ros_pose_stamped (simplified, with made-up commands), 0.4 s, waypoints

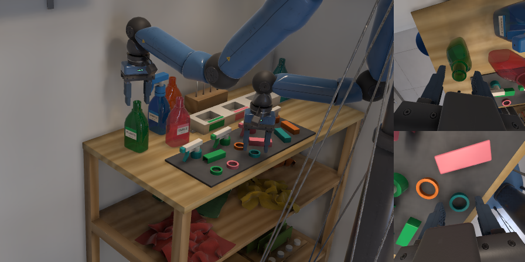R 332 -17 38, 0 0 -100, -78 -63 0, 56. L 618 242 171, 0 0 -100, -42 -91 0, 50. Base. Camera -515 1230 828, 59 -67 -45, -72 -69 7
right_pose: {position: {x: 0.3321, y: -0.0174, z: 0.0383}, orientation: {x: 0.901, y: -0.433, z: -0.001, w: 0.002}}
right_gripper: {position: 0.0557}
left_pose: {position: {x: 0.6184, y: 0.2417, z: 0.1714}, orientation: {x: 0.977, y: -0.215, z: 0.000, w: 0.000}}
left_gripper: {position: 0.0496}
base: {forward: 0.0000, left: 0.0000, turn_left: 0.000}

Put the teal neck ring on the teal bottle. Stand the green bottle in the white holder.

right_pose: {position: {x: 0.3325, y: -0.0172, z: 0.0225}, orientation: {x: 0.903, y: -0.430, z: 0.000, w: 0.002}}
right_gripper: {position: 0.0327}
left_pose: {position: {x: 0.6186, y: 0.2412, z: 0.1553}, orientation: {x: 0.977, y: -0.215, z: 0.001, w: -0.001}}
left_gripper: {position: 0.0206}
base: {forward: 0.0001, left: -0.0001, turn_left: 0.000}
